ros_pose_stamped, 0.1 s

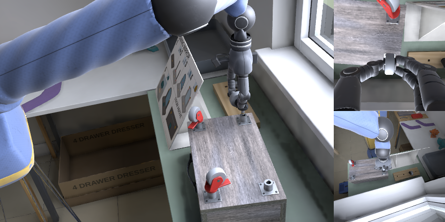R 806 -245 985, -5 0 -100, 35 94 -1, 23, tips 0 -23 175, 15 22 178, -15 23 178. Camera 279 -1084 1657, 26 78 -57, 90 -41 -14
pose: {position: {x: 0.8065, y: -0.2450, z: 0.9852}, orientation: {x: -0.179, y: -0.984, z: 0.003, w: 0.026}}
gripper: {position: 0.0235}
thumb: {thumb_x: 0.0000, thumb_y: -0.0233, thumb_z: 0.1752}
index: {index_x: 0.0152, index_y: 0.0225, index_z: 0.1777}
middle: {middle_x: -0.0152, middle_y: 0.0229, middle_z: 0.1777}

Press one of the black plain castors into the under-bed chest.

pose: {position: {x: 0.8062, y: -0.2457, z: 0.9788}, orientation: {x: -0.179, y: -0.984, z: 0.002, w: 0.025}}
gripper: {position: 0.0088}
thumb: {thumb_x: 0.0000, thumb_y: 0.0052, thumb_z: 0.1620}
index: {index_x: 0.0152, index_y: -0.0014, index_z: 0.1686}
middle: {middle_x: -0.0152, middle_y: -0.0010, middle_z: 0.1686}
